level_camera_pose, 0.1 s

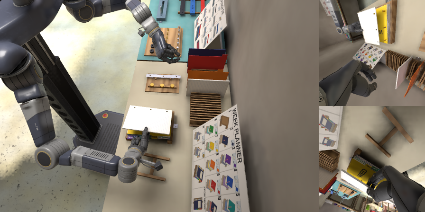R -96 808 398, 17 1 99, -7 100 0, 0, tips 15 37 124, 24 51 125, 6 52 125, -10 42 56, -22 42 51. L 50 650 692, 87 48 -5, 23 -33 92, 8, tips 15 -36 124, 24 -59 125, 6 -59 125, -10 -40 66, -21 -39 59. Base. Camera 956, -4 84 55, 100 5 0
R476702349517501599493600500000t500500500i500500500m500500500r500500500l500500500 L513663423587548495523467592008t500500500i500500500m500500500r500500500l500500500 B500500500

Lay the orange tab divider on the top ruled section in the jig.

R476705351517501598493600500000t502522491i497491496m499491495l501499501 L520669428583555495519481596010t500502501i500499500r500500501
